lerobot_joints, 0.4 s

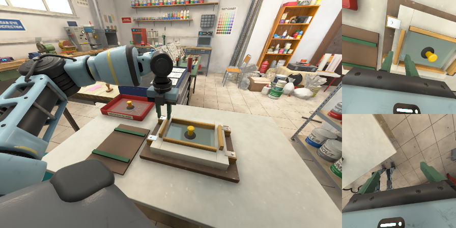R joints 4 123 38 112 121 -87 38, 428 -349 197, 0 0 -100, 0 -100 0, 110. L joints 142 55 -103 104 105 -93 68, 497 299 133, 1 0 -100, 35 -94 0, 32. Torso joints 385. Base. Camera 194 50 423, 66 46 -59, 57 -82 0
{"right_j1.pos": 4.3, "right_j2.pos": 123.3, "right_j3.pos": 37.6, "right_j4.pos": 111.6, "right_j5.pos": 121.1, "right_j6.pos": -86.8, "right_j7.pos": 38.4, "right_grip.pos": 100, "left_j1.pos": 142.5, "left_j2.pos": 54.7, "left_j3.pos": -103.3, "left_j4.pos": 103.7, "left_j5.pos": 104.5, "left_j6.pos": -92.6, "left_j7.pos": 68.1, "left_grip.pos": 29, "t1.pos": 384.7, "forward.pos": 0.0, "left.pos": 0.0, "turn_left.pos": 0.0}

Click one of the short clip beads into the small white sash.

{"right_j1.pos": 4.3, "right_j2.pos": 123.3, "right_j3.pos": 37.6, "right_j4.pos": 111.6, "right_j5.pos": 121.1, "right_j6.pos": -86.8, "right_j7.pos": 38.4, "right_grip.pos": 100, "left_j1.pos": 141.6, "left_j2.pos": 55.0, "left_j3.pos": -103.5, "left_j4.pos": 104.2, "left_j5.pos": 103.7, "left_j6.pos": -91.9, "left_j7.pos": 68.2, "left_grip.pos": 29, "t1.pos": 384.7, "forward.pos": 0.0, "left.pos": 0.0, "turn_left.pos": 0.0}
